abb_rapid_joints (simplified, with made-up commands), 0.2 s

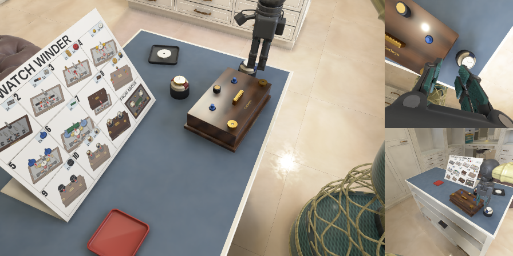R joints 140 53 60 119 120 88 71, 588 -229 111, 0 1 -100, -23 -97 -1, 40. Torso joints 406. Base. Camera 768 517 653, 0 -65 -76, -100 -4 3
MoveAbsJ [139.8,52.9,60.3,118.6,120.4,87.7,70.9], v10, fine, tool0;
g_MoveTo 39.7;
Set_torso [406.0];
Set_base [0.0,0.0,0.0];

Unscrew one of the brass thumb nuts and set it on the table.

MoveAbsJ [142.2,50.4,57.9,118.9,122.5,85.3,95.7], v100, fine, tool0;
g_MoveTo 40.2;
